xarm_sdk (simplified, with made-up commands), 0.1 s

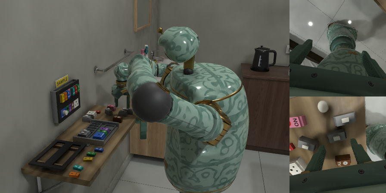R 289 -566 918, 0 0 -100, -92 40 0, 58. L 278 121 1113, 0 0 -100, 0 -100 0, 110. Base. Camera 409 1041 1567, -14 -93 -35, -99 15 2
right.set_servo_cartesian([289.1, -565.9, 918.0, 180.0, -0.1, -113.4])
right.set_gripper_position(445)
left.set_servo_cartesian([278.0, 121.4, 1112.7, 180.0, 0.0, 0.0])
left.set_gripper_position(850)
base.move(0.0, 0.0, 0.0)

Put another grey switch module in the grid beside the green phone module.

right.set_servo_cartesian([285.7, -574.3, 909.5, 180.0, -0.1, -113.4])
left.set_servo_cartesian([278.4, 121.8, 1112.4, 180.0, 0.0, 0.0])
base.move(-0.1, -0.1, 0.0)
